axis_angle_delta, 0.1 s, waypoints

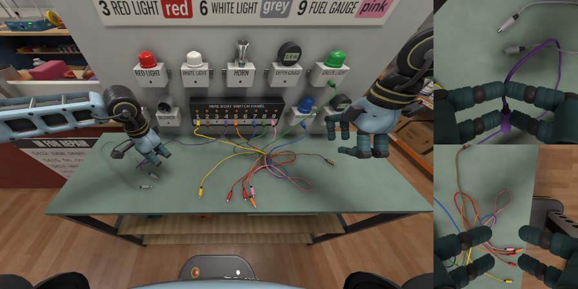R 375 -318 220, -1 0 -100, -100 -4 1, 25, tips 19 -21 109, 19 21 109, -19 21 109, -19 -20 109. L 431 208 98, 5 -3 -100, 60 80 0, 0, tips 19 5 108, 19 -8 108, -19 -11 108, -19 11 108. Base. Head 0 48. Camera 132 0 503, 67 0 -74, 0 -100 0

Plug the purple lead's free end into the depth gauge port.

right position: 0.1 -0.1 -0.1; gripper: 2.6; thumb: 0.0 -0.1 0.0; index: 0.0 0.0 0.0; middle: 0.0 0.0 0.1; ring: 0.0 0.0 0.0
left position: -0.7 0.5 5.5; rotation: -0.73 -0.62 -0.31 2.0; thumb: 0.0 -0.7 -0.5; index: 0.0 1.1 -0.9; middle: 0.0 1.1 -0.8; ring: 0.0 -1.1 -0.8
base: 0.0 0.0 0.0
head: -1.0 -0.6
